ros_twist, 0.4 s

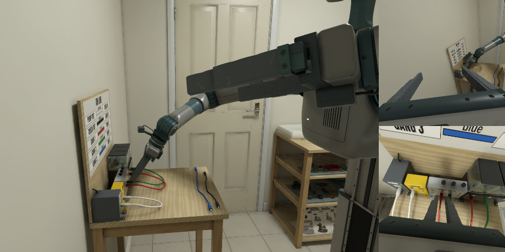R 716 -330 932, 55 -2 -83, -3 -100 0, 22. L 513 299 1349, 69 -68 -23, -72 -68 -16, 128. Base. Camera 613 656 1380, -13 -96 -23, -99 13 0

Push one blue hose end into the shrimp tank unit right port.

right_twist: {linear: {x: -0.197, y: -0.117, z: 0.022}, angular: {x: 0.00, y: -0.04, z: -1.08}}
right_gripper: {position: 0.022}
left_twist: {linear: {x: -0.001, y: 0.000, z: 0.000}, angular: {x: 0.00, y: 0.00, z: 0.00}}
left_gripper: {position: 0.128}
cmd_vel: {linear: {x: 0.000, y: 0.000}, angular: {z: 0.000}}
